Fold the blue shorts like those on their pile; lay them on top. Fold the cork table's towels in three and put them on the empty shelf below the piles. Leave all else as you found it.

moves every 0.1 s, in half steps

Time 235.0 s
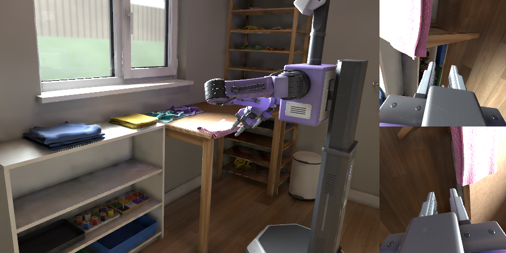C515 R599612681456583536436444552029e676564726 L567612638454581537563559449028e534548560

hold
hold
hold
hold
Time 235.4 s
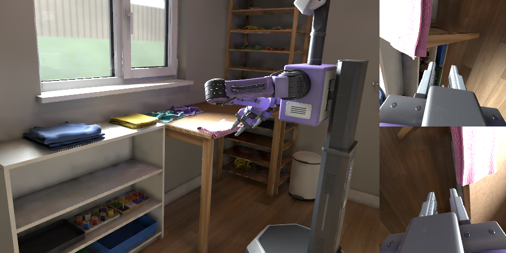C515 R599612681456583536436444552029e676564727 L568612637454581537563559449028e534548560

hold
hold
R488504497506500507507 L495504507506500507507
R476508496510500513514 L488510517510500513514
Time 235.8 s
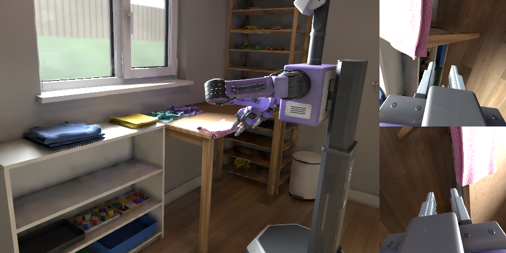C515 R599612681455582536437442552036e676564726 L567612638453580538562560449036e534548560

R468514494514500517500 L484514521512500516500
R468512494514500517508 L481514522512500516508
R468512493516498518500 L484514521515500515500
R468512493514498517507 L484512521515500515507
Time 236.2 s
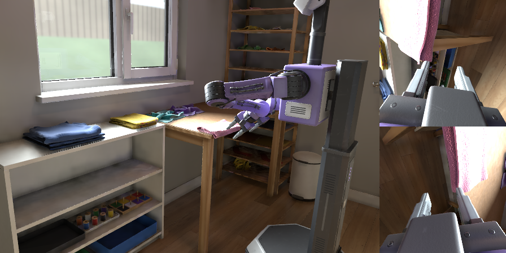C515 R592615680447573543444431546051e670568724 L564615642445571544555570455050e535551564

R468514493514498517500 L484512521514500517500
R466512494513500519507 L484512521514500517507
R466512494515500520500 L484514521514498517500
R468512494516500518508e478526481 L484514521514498517508e507526514
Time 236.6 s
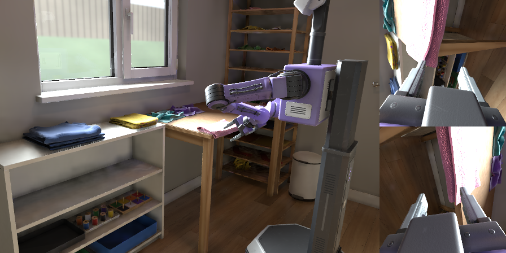C515 R586617679439562549452421539065e665572721 L561617646438561550547580462064e536554567

R468512493514500517500e478524481 L484514521512500516500e507526514
R470512493512500516500e470512484 L484512521513500515500
R471508502511498514500e468494494 L483510519511500514500
R475506511509498510500e473482501 L479508517509500510500
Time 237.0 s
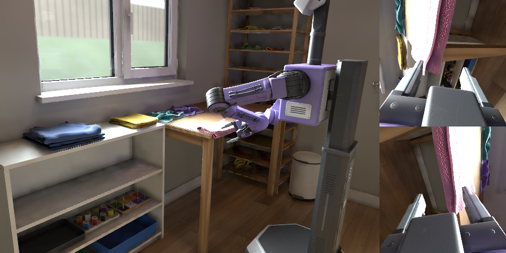C515 R580619678433550554461413531073e660575718 L558619650432550554539587469072e537559570

R477506516508500508500e479480504 L479506517506502507500
R478506519506500507500e481480503 L478504519506500507500
R478504519506500507500e481482503 L478504519506500507500
R478504519504500506500e481480503 L479504517506500507500
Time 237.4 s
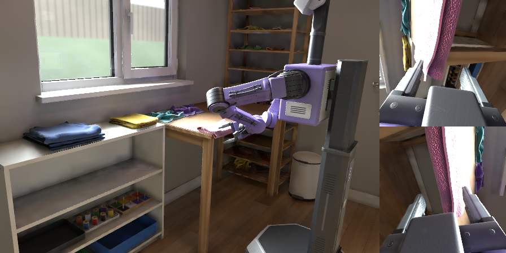C515 R576620681430544556465410527073e656571719 L554621653430544556534590472072e537559572

R479504517e481478504 L479502517
R477500516501500503500e481474504 L479500517
R479500517e481474504 L478498519
R479498517e483474503 L478498519
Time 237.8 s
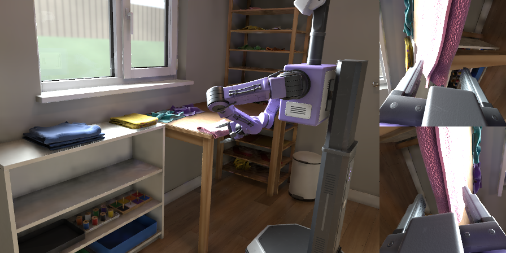C515 R572621684429542557468409526073e652567719 L550621657429542557533591474072e537557573

R479500517 L477500516
R479498517 L480500515
R486500511 L487500510
hold
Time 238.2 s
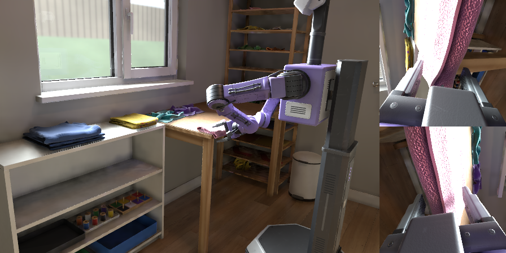C515 R568621687429542557467409527073e650564720 L546621659429542557533591474072e537555574

hold
L500498500
hold
R500498500500500500493 L500498500500500500493
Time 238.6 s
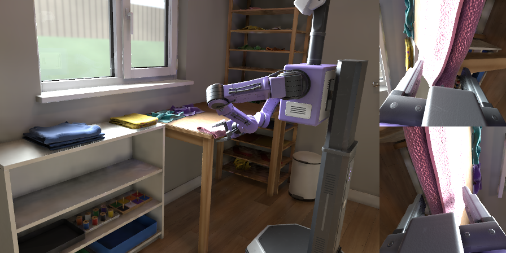C515 R568621687429542557467409527070e650564720 L546621660429542557533591474072e537555574

R501492498 L501494498
R501486498500500500494 L501488498500500500492
R503482499 L503482499
R503482499500500500494 L503482499500500500493
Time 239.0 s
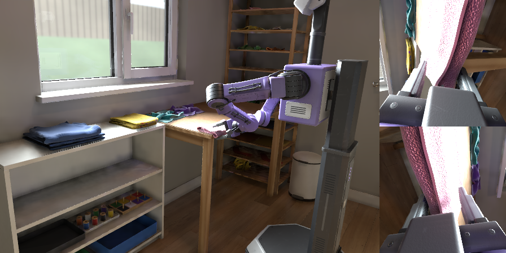C515 R568618687429542557467409527053e651563720 L546618659429542557533591474053e536554573

R503482499 L503482499
R501482498500500500493 L501482498500500500494
R501480498 L501480498
R503480497500500500494 L501480498500500500494
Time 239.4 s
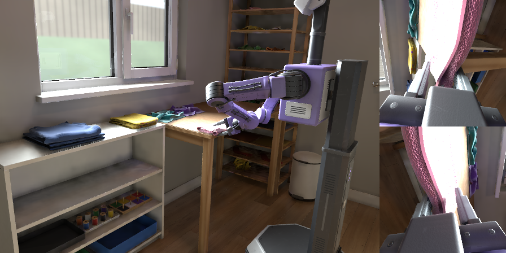C515 R569615687429542557467409527040e651562721 L546615659429542557533591474041e536553573

R503482499 L503482499
R500484500500500500496 L503484499500500500495
R495490502 L497490503
R490496507500500500496 L490496507500500500496
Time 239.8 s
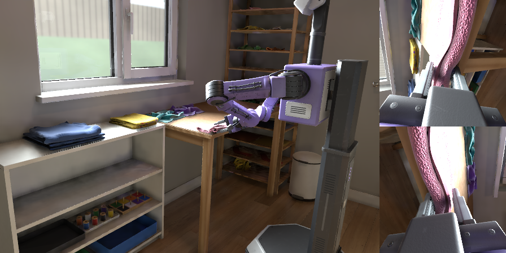C515 R569612687429542557467409527033e651560721 L546612659429542557533591474032e536551572

R487502510 L487502510
R487506510500500500490 L486506511500500500490
R493508506 L492506508500500500490
R499508502500500500490 L497508501500500500492
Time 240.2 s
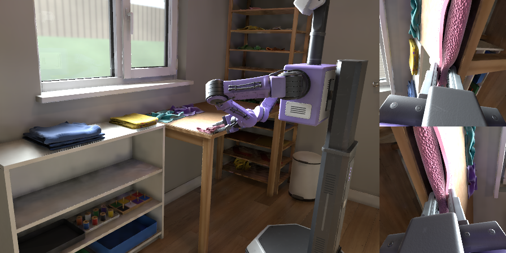C515 R567613689429542557467409527015e651560721 L544613661429542557533591473014e536550573

R503508499500500500490 L502508496
R503508497500500500493 L503508497500500500493
R503508497 L503508497
R503508497 L503510497
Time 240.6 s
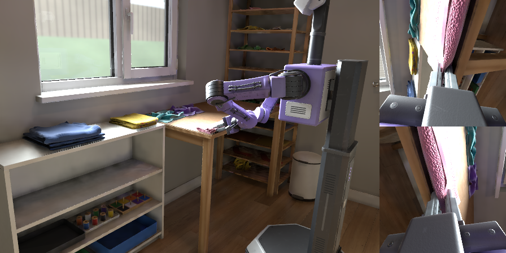C515 R567615688429542557467409527015e650560721 L545615660429542557533591474009e536551573

R503506499
hold
hold
R499502502500500500495
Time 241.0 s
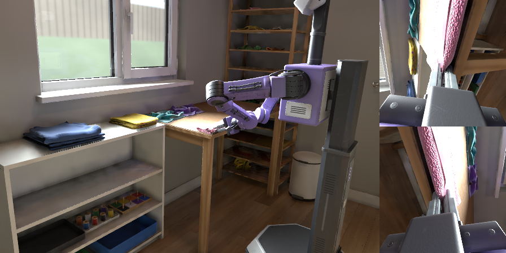C515 R567615688429542557468409526008e650561721 L545615660429542557533591474009e536552573

R499502502500500500495
hold
R500502500
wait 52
R499484502 L500484500
R499468502e508490508 L497468501e497490488
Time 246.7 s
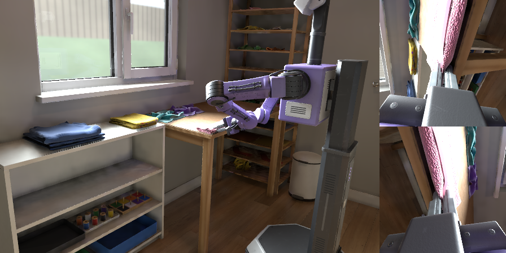C515 R567615688429542557468409526008e650560721 L545615660429542557533591474009e536551573

R497454503e509486509 L497454503
R497452503 L497452503
R493452506499500497500 L493452506
R490454509 L490454509498500499500
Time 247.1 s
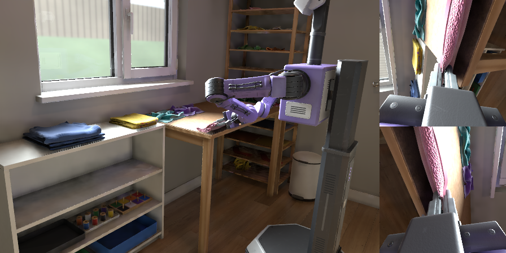C515 R567606689429542556467409526008e652557723 L544606661429542557533591473009e535547571

R486456511 L484456511
R486456511498500499500 L484456511
R486456511 L486456511499500497500
R486456511499500497500e504478506 L486456511
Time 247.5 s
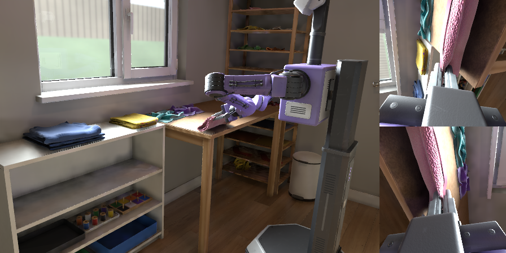C515 R564598691430544556466410527008e652552724 L542598663430544556534590473009e534542569

R486456511499500497500e506480507 L486456511
R486456511e503482503 L486456511498498499500
R490452509498500499500 L490452509
R493448506496502498500 L493450506497500497500e500478489
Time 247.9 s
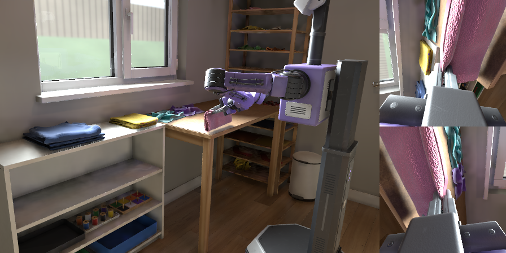C515 R561590693430545556465411528008e653548725 L539590665430545555535589472009e534537568

R496448505497500497500 L494446504
R496448505 L497450503
R497466503 L497464503
R499484502
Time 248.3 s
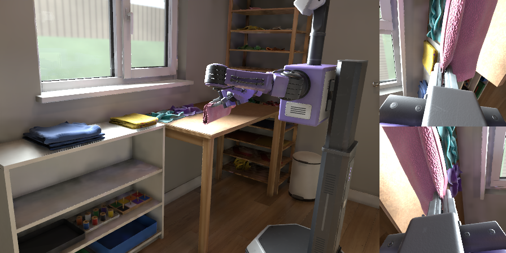C515 R561581693431547555463412529008e654543726 L538581665431546555536589471009e534533566

hold
hold
hold
hold
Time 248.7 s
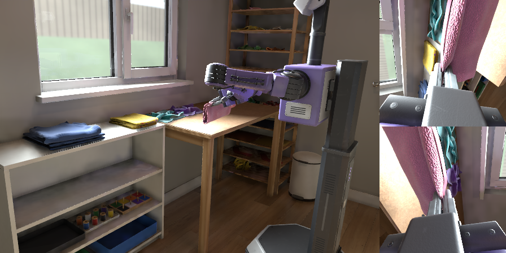C515 R561580693431547555463412529008e654543726 L538580666431546555536589471009e534532566

hold
hold
hold
hold
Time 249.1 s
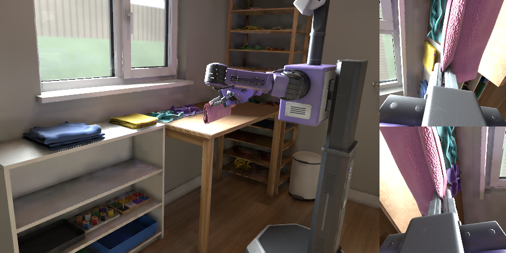C515 R561580693431547555463412529008e654543726 L538580666431546555536589471009e534532566

hold
hold
hold
hold
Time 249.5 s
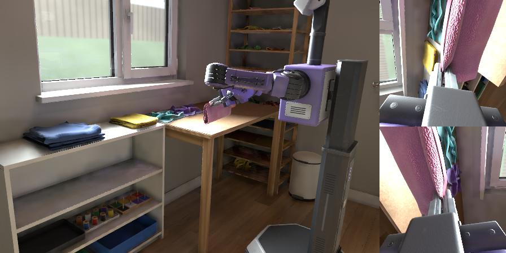C515 R561580693431547555463412529008e654543726 L538580666431546555536589471009e534532566

hold
hold
hold
hold
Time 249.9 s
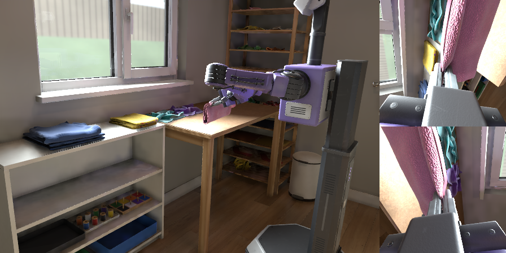C515 R561580693431547555463412529008e654543726 L538580666431546555536589471009e534532566

hold
hold
hold
hold
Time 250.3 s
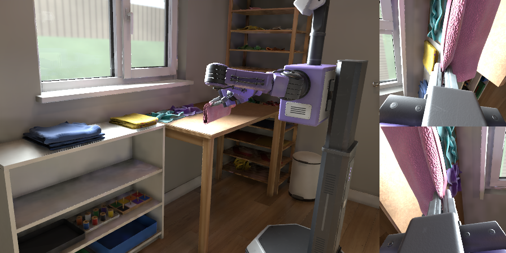C515 R561580693431547555463412529008e654543726 L538580666431546555536589471009e534532566

hold
B500500501
B501500506
B502500513
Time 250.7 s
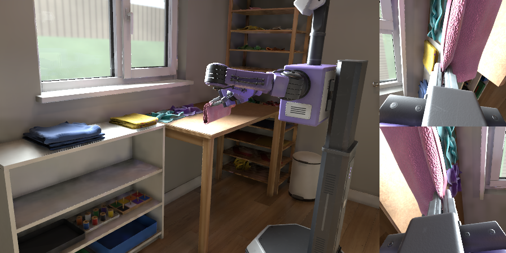C515 R560580693430547555463412529008e653543726 L538580665431546555536589471009e534532565

B503500521
R498500499 B504500528
L499500497 B505500535
R499500497 B506500542
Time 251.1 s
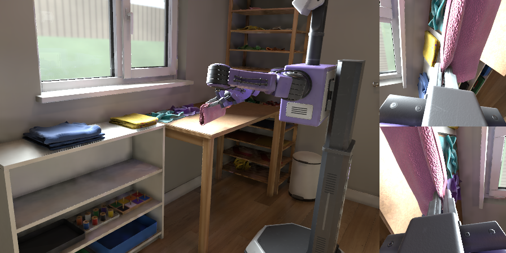C515 R552580686426547549461412526008e642543726 L532580657427546550538589474009e536532557

L499500497 B507500548
B507500554
R498500499 L499500497 B508501560
B509501565
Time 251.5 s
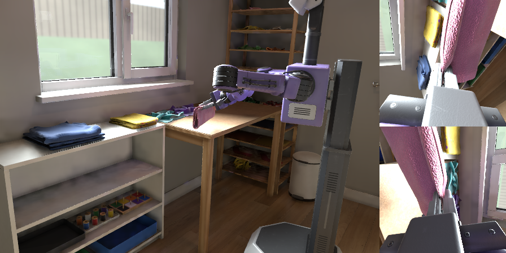C515 R537581670420547537458412520008e619543723 L522581638420546538542589480009e541532540

L499500497501498498500 B510501569
B510501573
B511501577
L501498498500500500500 B511501580
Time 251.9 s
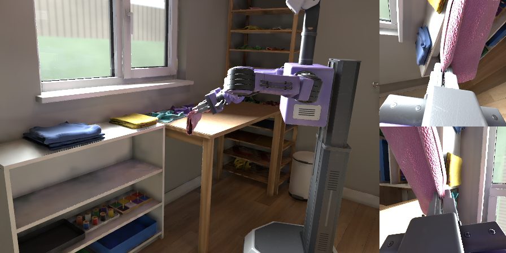C515 R520581645414547519454412510008e590543714 L513581610414547519546588490009e553532519

R501500498 B512501583
B512501585
B512501586
B512501586
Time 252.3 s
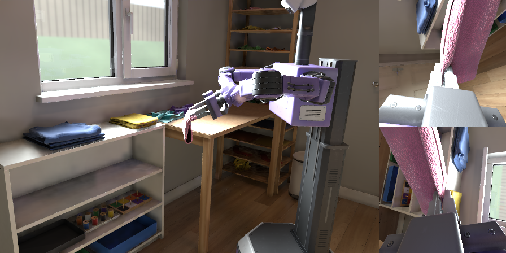C515 R509581612412547497453412499008e559543697 L510580576412547497547588501009e571532498

B512501586
B512501586
B512501585
B512501583
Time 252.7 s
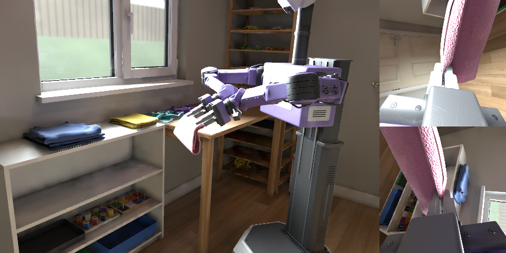C515 R506581577415547475455412487008e533543671 L516580542415547475545588513009e595532482

B511501580
B511501577
R502498501 B510501573
B510501569
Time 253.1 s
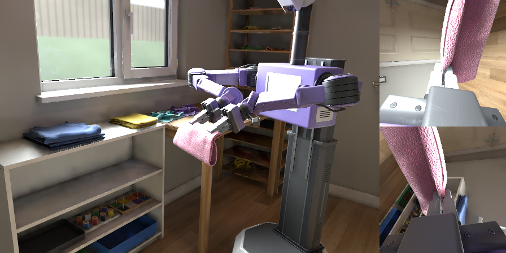C515 R510581545423547457459412477008e515543643 L528580514423547457541588523009e619532473

B509501564
B508501559
L499500502 B507501553
B507501547
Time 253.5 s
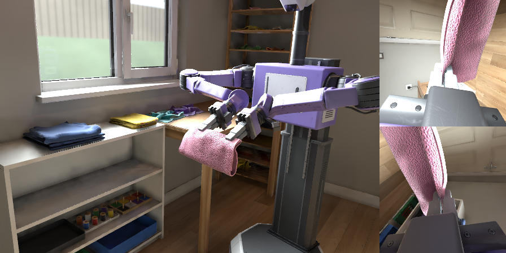C515 R519581522432547444464412470008e507543619 L542580494432547444536588530009e639532470

R499498502 B506501541
B505501534
R498500504 B504501527
B503501520
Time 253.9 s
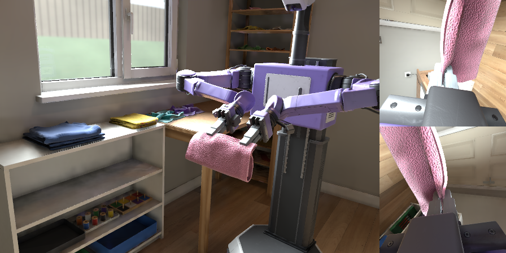C515 R526580509438547437467412467008e503543604 L552581484438547437533588534009e650532470

L499498502 B501501513
B500501506
L499498502 B503501502
L499500502 B511501500
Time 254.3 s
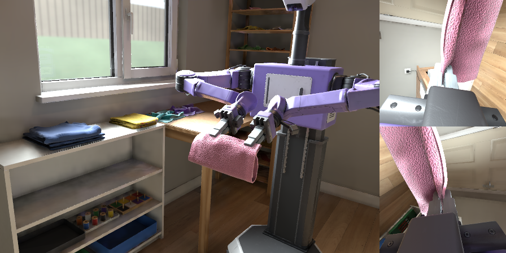C515 R528580506440547435468412466008e503543601 L554580482440547435532588534009e653532470

R498500499 B520500499
B528500496
B536500495
B543500495
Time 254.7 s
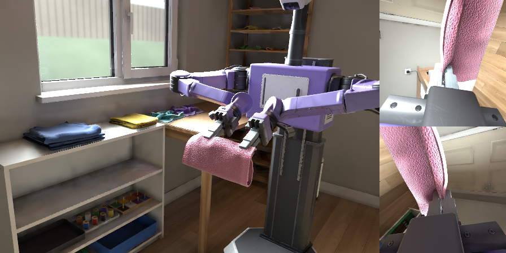C515 R521580497440547435468412466008e495543592 L547580473440547435532588534009e646532462

B550500495
B556500496
B561500496
B565499496
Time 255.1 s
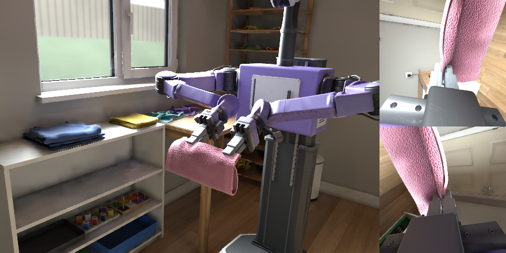C515 R506580480440547435468412466008e480543575 L532580456440547435532588534009e631532445

B569499496
B572499497
B573499499
B573499499
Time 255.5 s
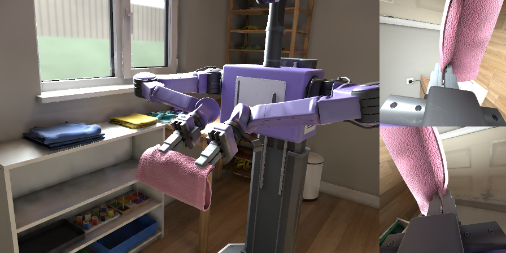C515 R485580458440547435468412466008e460543553 L511580434440547436532588534009e610532422

B572499500
B570499500
B567499501
B563500501
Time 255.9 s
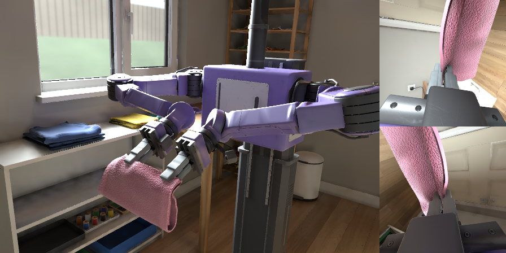C515 R465581436439547436468412466008e441543532 L491581412439547436532588534009e589532400

B559500501
B554500500
B547500500
B540500500
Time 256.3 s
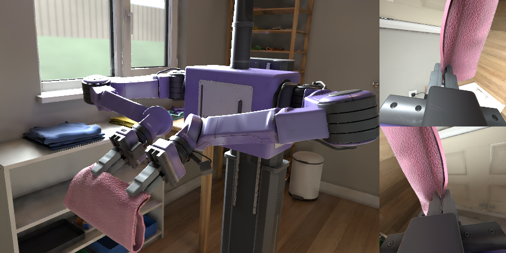C515 R449581419440547436468412466008e425543514 L475581394440547436532588534009e574532382

B532500500
B524500500
B516500500
hold
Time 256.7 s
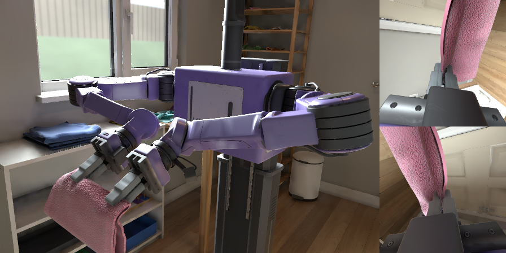C515 R442581411439547436468412466008e418543506 L468581386440547436532588534009e567532374

B502500498
B500500494
B502500488
B502500482
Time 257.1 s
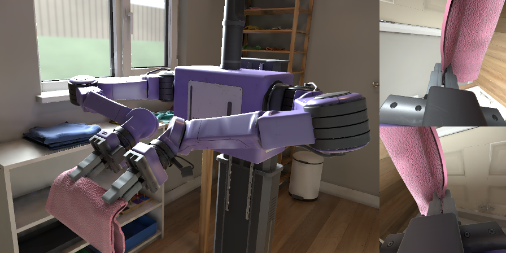C515 R441580412438547437467412467008e418543508 L466580387438547437533588534009e564532373

B503500476
R497500501 B504500470
B505499465
R499500502 L499500502 B505499460
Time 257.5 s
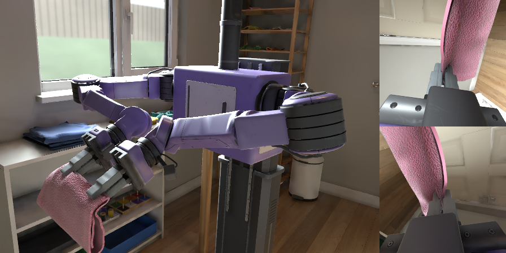C515 R432580420433547442465412470008e418543517 L456580393433547442535588531009e553532371

L497500501 B506499455
R499500502 B507499450
B507499445
R499500502 B508499440
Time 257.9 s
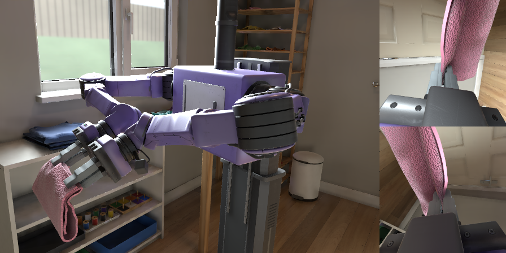C515 R420580435426547452461412475008e420543534 L439580405426547452539588526009e532532369

L499500502500502500500 B508499436
R499500502500502500500 L499500502 B509499433
R499500502 B509499430
B510499426
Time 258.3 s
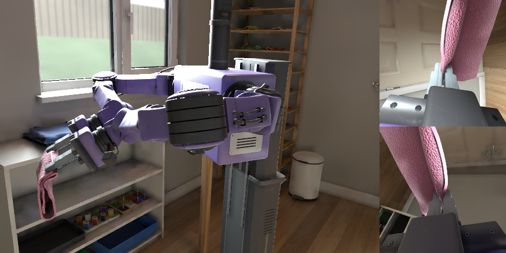C515 R407580459417547469457412483008e426543555 L420581426417547469544588517009e504532372

B510499423
B510499420
B511499418
B511499416
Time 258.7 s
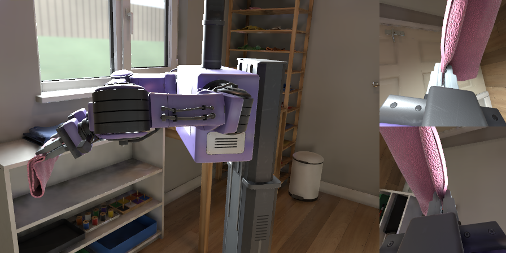C515 R398581489412547489454412494008e439543578 L403580454412547489547588506009e472532382

B511499415
B511499413
B511499412
B511498411
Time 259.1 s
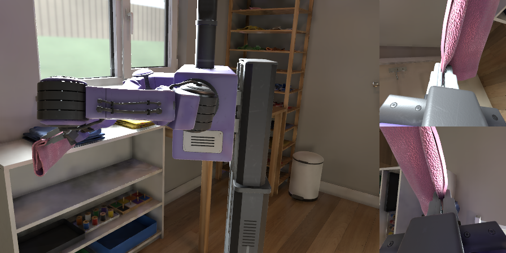C515 R397581523412547511454412505008e459543599 L392581488412547511547588494009e441532401

B511498412
B512498413
B511498414
B511498414
